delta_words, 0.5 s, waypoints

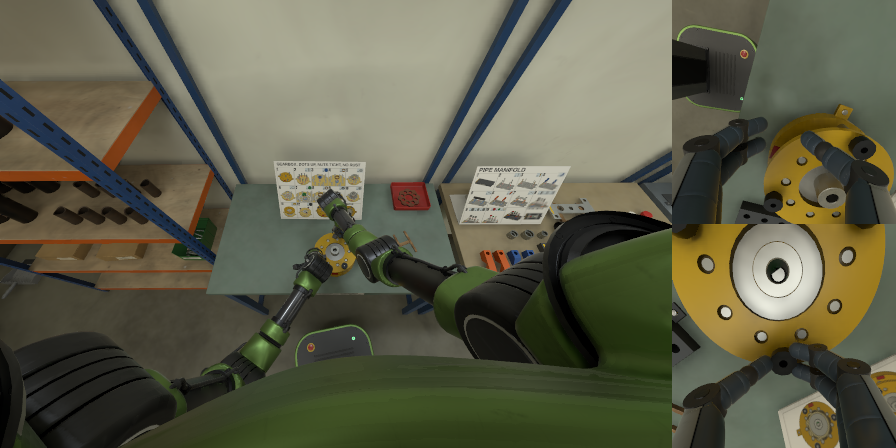R 36 921 468, -1 100 2, -89 -2 46, 16, tips 0 -20 143, 12 14 146, -12 14 145. L -78 909 298, 0 100 0, -26 0 97, 34, tips 0 26 145, 12 -25 147, -12 -26 146. Base. Head -11 60. Camera 1828, 0 87 50, 100 0 0

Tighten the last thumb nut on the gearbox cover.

R right 1 up 1 away 2 tipnear 1 cw 79 close 15t500530484i500475487m500475487 L right 0 close 1t500500500i500500500m500501500 B500500500
